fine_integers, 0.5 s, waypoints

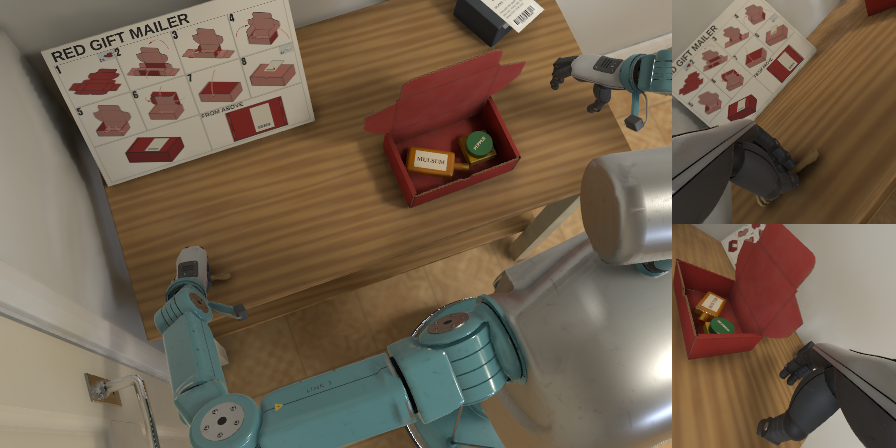R 417 -240 890, 2 1 -100, 90 43 2, 62, tips 16 8 124, 21 85 126, 4 85 125. L 409 520 796, 0 0 -100, -97 23 0, 3, tips 15 -36 124, 21 -54 126, 4 -55 126. Base. Camera 41 438 2139, 26 -13 -96, -42 -91 1
41651,-24045,89040,16706,26465,344,6230,1565,807,12428,2105,8538,12574,389,8536,12545,40929,51974,79611,19426,-24682,22,343,1530,-3614,12404,2120,-5405,12553,424,-5509,12552,0,0,0

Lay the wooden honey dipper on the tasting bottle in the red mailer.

41643,-23990,89027,16705,26465,344,6225,1568,832,12428,2102,8558,12574,391,8555,12548,40975,49675,84423,19426,-24683,25,0,1686,-5149,11884,2029,-4388,12163,446,-5082,12346,-14,-15,1
